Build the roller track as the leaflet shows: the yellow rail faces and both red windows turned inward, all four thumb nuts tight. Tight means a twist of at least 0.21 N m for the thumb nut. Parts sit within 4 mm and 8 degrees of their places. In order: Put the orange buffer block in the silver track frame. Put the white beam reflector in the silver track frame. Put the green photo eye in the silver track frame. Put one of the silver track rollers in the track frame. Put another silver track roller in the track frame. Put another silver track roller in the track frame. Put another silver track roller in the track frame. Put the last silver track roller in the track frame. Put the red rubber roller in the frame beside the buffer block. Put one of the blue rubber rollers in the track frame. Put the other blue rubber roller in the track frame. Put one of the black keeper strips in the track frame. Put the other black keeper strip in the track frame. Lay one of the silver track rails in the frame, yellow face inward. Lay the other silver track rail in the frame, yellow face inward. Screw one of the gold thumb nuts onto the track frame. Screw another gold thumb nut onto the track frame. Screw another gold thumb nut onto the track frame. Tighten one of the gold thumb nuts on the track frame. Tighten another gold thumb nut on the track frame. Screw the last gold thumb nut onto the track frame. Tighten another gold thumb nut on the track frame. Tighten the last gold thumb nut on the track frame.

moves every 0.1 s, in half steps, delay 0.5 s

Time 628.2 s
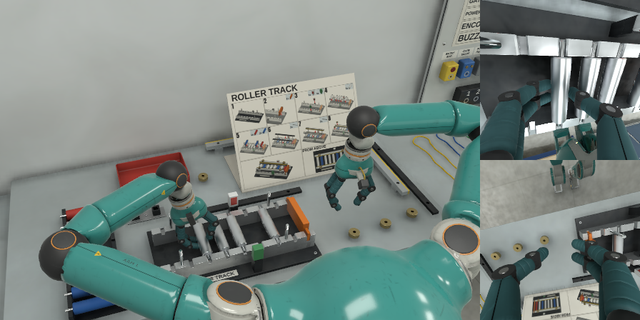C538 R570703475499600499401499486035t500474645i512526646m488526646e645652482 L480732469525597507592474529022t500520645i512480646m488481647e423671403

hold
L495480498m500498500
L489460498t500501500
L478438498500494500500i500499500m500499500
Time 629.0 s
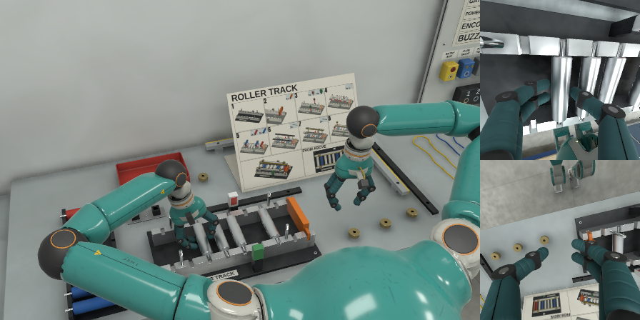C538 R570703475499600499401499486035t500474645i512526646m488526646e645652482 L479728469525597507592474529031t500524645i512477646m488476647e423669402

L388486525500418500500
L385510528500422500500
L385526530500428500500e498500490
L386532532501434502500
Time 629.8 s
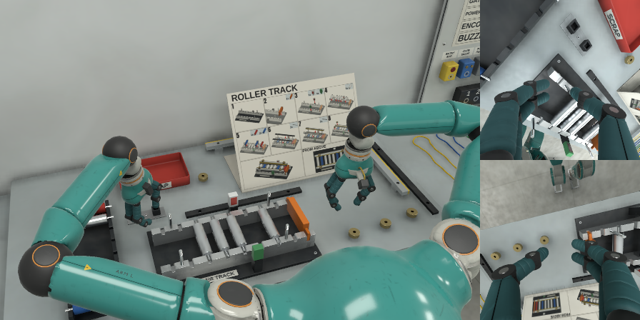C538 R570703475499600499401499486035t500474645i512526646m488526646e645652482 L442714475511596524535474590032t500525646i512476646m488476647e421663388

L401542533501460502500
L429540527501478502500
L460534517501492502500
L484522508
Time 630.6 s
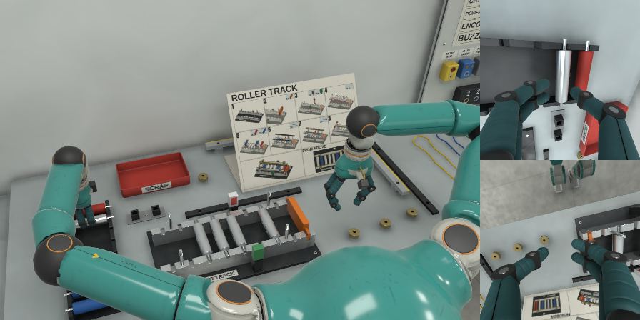C538 R570703475499600499401499486035t500474645i512526646m488526646e645652482 L401729488493597525470474592032t500525646i512476646m488476647e422671400

L500510504498500501500
L498518507498502501500
L499524509
L498526507
L498524507e503504507
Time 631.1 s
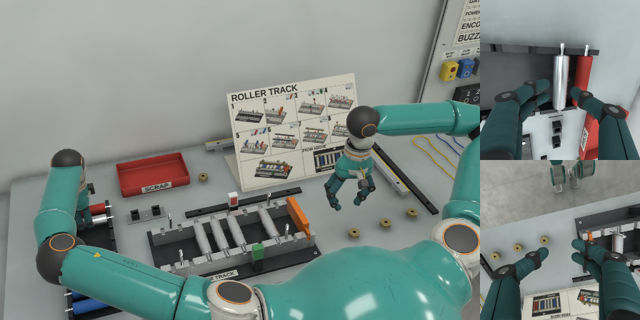C538 R570703475499600499401499486035t500474645i512526646m488526646e645652482 L400730488492596525470474592032t500525646i512476646m488476647e422671401

L498520505t500496500i500504500m500505500
L500512504t500495500i500505500
L501508502t500495500m500505500
Lt500499500i500501500m500501500
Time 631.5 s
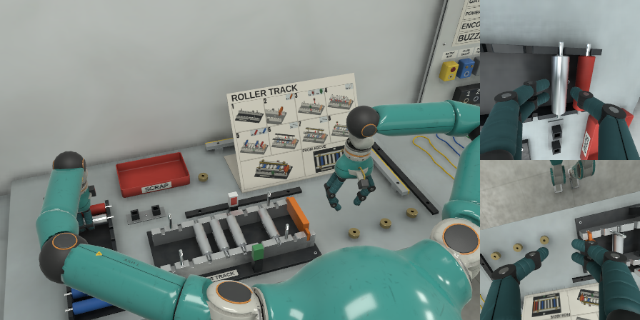C538 R570703475499600499401499486035t500474645i512526646m488526646e645652482 L400735490492597524471474592032t500525646i512476646m488476647e423673403

Lt500494498i500504499m500505498
Lt500488495i500509497m500510496
Lt500484494i500512496m500513496
L500498500t500485494m500512496
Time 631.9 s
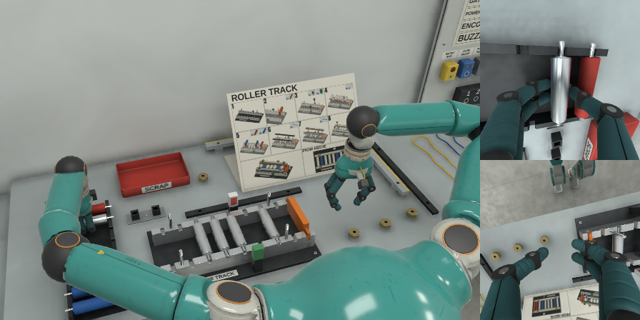C538 R570703475499600499401499486035t500474645i512526646m488526646e645652482 L399738491492597525471474592025t500521646i512479647m488479647e423674404

L500482500t500485494i500512496m500513496
L502462499
L511442496498506501500
L527436488496518500500
L550444475493544498500
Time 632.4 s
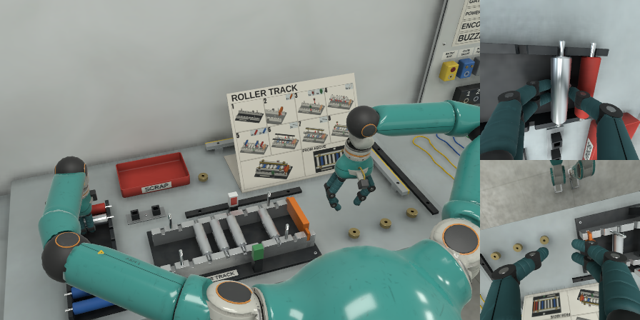C538 R570703475499600499401499486035t500474645i512526646m488526646e645652482 L399738491492597524471474592022t500520645i512480646m488481646e423674404

L572460464489570498500
L584476458485580501500
L595486456486584503500
L600492454486584503500
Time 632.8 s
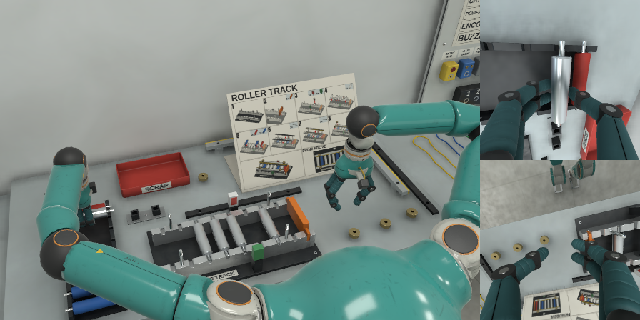C538 R570703475499600499401499486035t500474645i512526646m488526646e645652482 L402728489494597524477476594022t500520645i512480646m488481646e423670403

L603496451485584506500e500488489
L605500450488584509500e502484493
L606502452489582511500
L604506452491574510500
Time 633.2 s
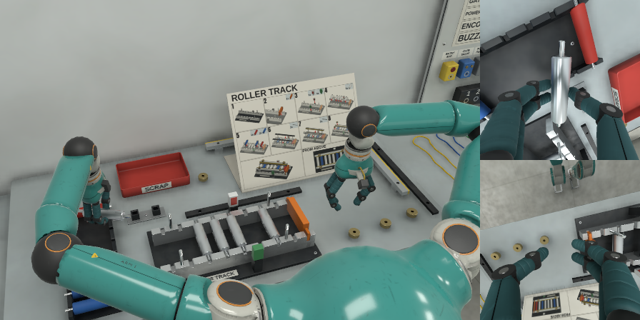C538 R570703475499600499401499486035t500474645i512526646m488526646e645652482 L420722481504599515531484594022t500520645i512480646m488481646e422667397

L596512455494564507500
L571516467495540504500
L542520480
L520514490500502500500
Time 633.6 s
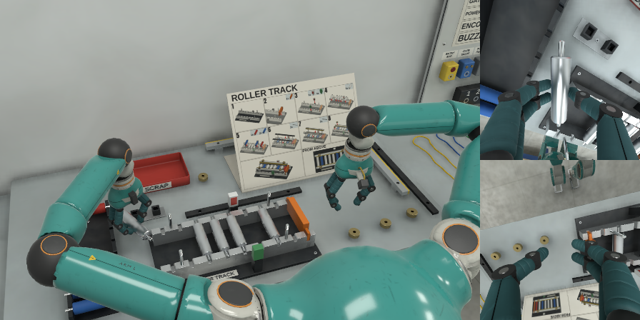C538 R570703475499600499401499486035t500474645i512526646m488526646e645652482 L443721470503600504581495559022t500520645i512480646m488481646e422664395

hold
L500500500499500498500
hold
hold
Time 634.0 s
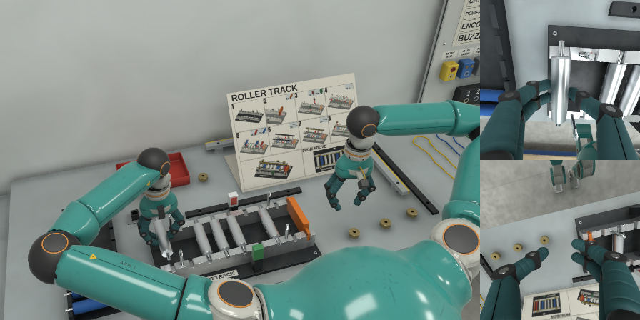C538 R570703475499600499401499486035t500474645i512526646m488526646e645652482 L458724462499600500595501531022t500520645i512480646m488481646e422665396

hold
L500502500
L502506499500502500500
L501510497
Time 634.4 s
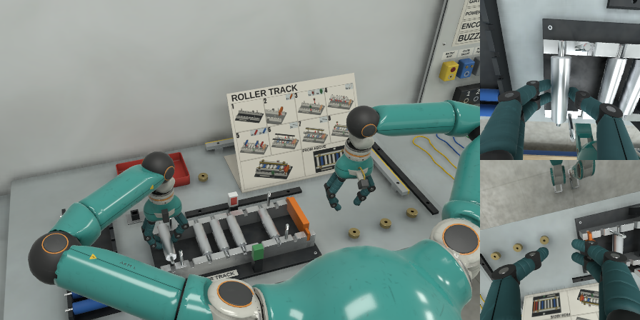C538 R570703475499600499401499486035t500474645i512526646m488526646e645652482 L459725462500600500595500531022t500520645i512480646m488481646e422665396

L501510497500502500500
L500510500
L500510500
L500510500
L500510500
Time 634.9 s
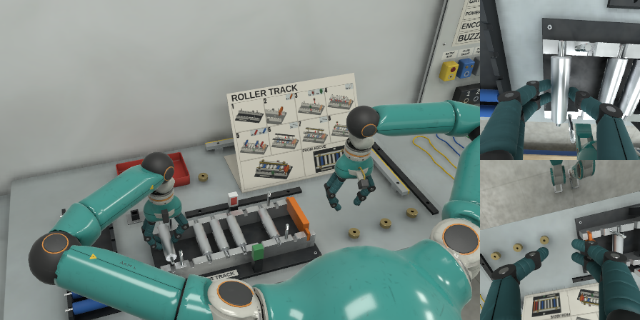C538 R570703475499600499401499486035t500474645i512526646m488526646e645652482 L459726462500600500595500530022t500520645i512480646m488481646e422665396

L500510500
L500510500
L500510500
L500510500
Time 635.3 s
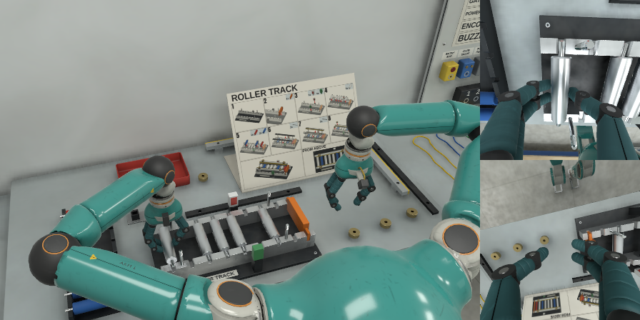C538 R570703475499600499401499486035t500474645i512526646m488526646e645652482 L459728461500600500596500529022t500520645i512480646m488481646e422666396

L500506500
L500502500
hold
hold
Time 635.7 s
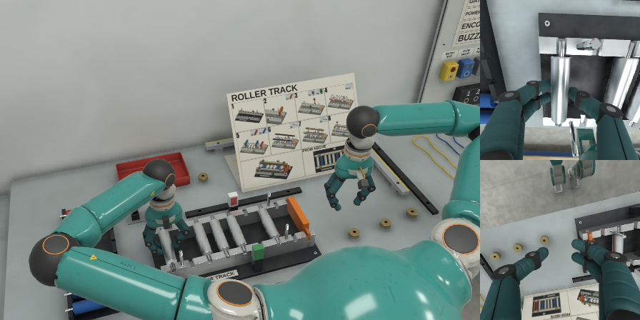C538 R570703475499600499401499486035t500474645i512526646m488526646e645652482 L459731461500600500596500529022t500520645i512480646m488481646e422667397

L500504500t500492497i500506498m500506498
Lt500500501i500501500m500501500
Lt500502500i500499500m500499500
Lt500503500i500497500m500497500
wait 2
Lt500501500m500498500
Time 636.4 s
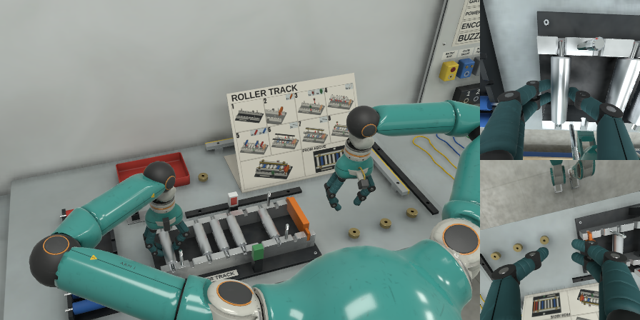C538 R570703475499600499401499486035t500474645i512526646m488526646e645652482 L459732461500600500596500529023t500520645i512480646m488480647e422667397

Lt500501500
Lt500501500
Lt500501500i500499500
L500494500
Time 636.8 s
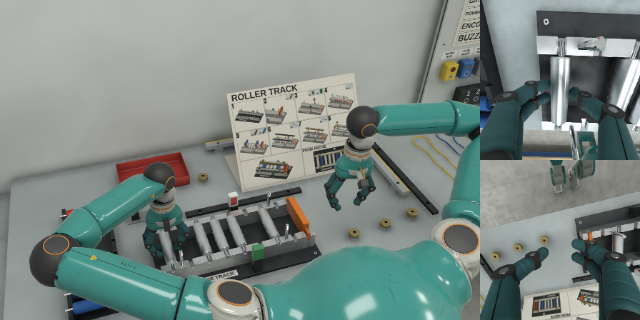C538 R570703475499600499401499486035t500474645i512526646m488526646e645652482 L459732461500600500596500529029t500523645i512477646m488478647e422667397

L500478500
L493458503500496500500
L475446514501484497500
L453448528502464495500
L430466541505440490500e502486495
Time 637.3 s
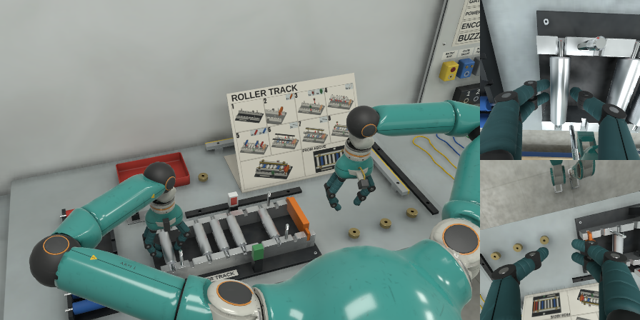C538 R570703475499600499401499486035t500474645i512526646m488526646e645652482 L459732461500600500596500529031t500524645i512477646m488476647e422667397

L414484549507424489500e500494494
L403498554509418490500
L398508558512418491500
L397512560513418495500
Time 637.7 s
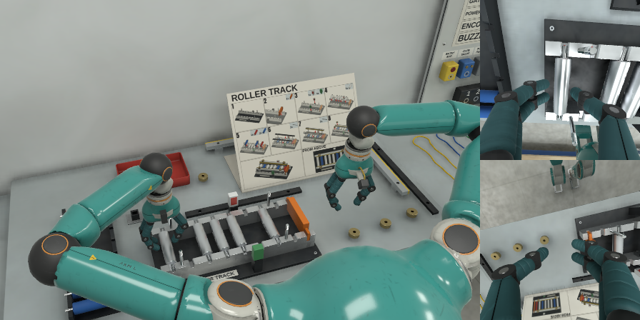C538 R570703475499600499401499486035t500474645i512526646m488526646e645652482 L455723464501600501593499537032t500525645i512476646m488476647e422665396

L397516562514418497500
L397516562515418499500
L399520561513422501500
L403522560511432502500
